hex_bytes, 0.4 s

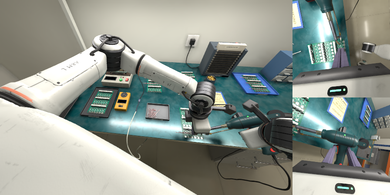R 424 396 162, 54 76 35, 79 -60 8, 44. L 227 482 197, 24 97 -3, -10 -1 -99, 1. Base. Head 27 50. Camera 516, 0 76 64, 100 0 0

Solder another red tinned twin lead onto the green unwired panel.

80C7CA818800800800B308137FE857800800800FAC800800800800800
